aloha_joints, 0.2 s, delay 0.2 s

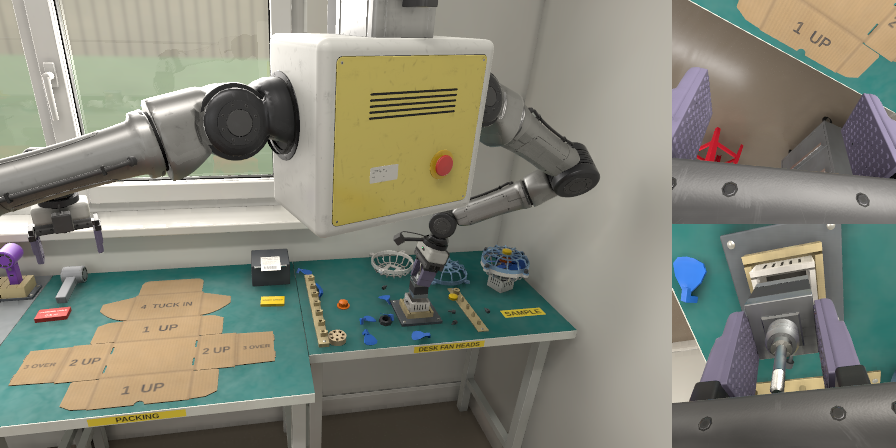R joints -19 65 -34 117 46 -47 -30, 226 -345 881, 9 24 -97, 94 -34 0, 42. L joints -8 79 -6 117 74 -83 27, 360 480 1099, 0 0 -100, 0 -100 0, 94. Torso joints 543. Base. Camera -605 426 1540, 79 -46 -41, -49 -87 3
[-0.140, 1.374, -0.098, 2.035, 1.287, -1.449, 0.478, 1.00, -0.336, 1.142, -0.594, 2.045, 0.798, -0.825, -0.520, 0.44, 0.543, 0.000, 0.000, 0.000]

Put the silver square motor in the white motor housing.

[-0.138, 1.373, -0.099, 2.035, 1.286, -1.450, 0.478, 1.00, -0.309, 1.077, -0.629, 1.954, 0.787, -0.801, -0.571, 0.36, 0.543, 0.000, 0.000, 0.000]
